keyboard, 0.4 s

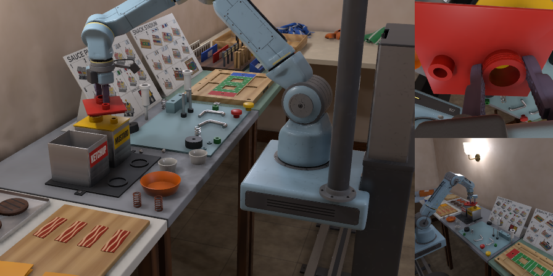R -293 496 1502, 1 100 1, -55 -1 83, 39. Base. Camera 688, 0 38 93, 100 1 0

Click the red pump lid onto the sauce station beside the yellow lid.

> a45 f1 s67 q36 x39
